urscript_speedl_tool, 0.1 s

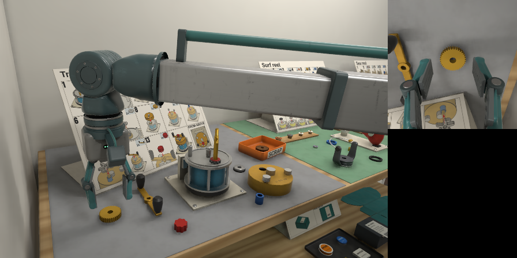R -149 281 427, 0 100 0, -87 0 -49, 52. Base. Camera 336, 1 32 95, 100 -3 0

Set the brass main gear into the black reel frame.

speedl(in_tool([-0.029, -0.002, 0.010, 0.00, 0.00, 0.00]), a=5)
rq_move(116)
set_base([0.000, 0.000, 0.00])
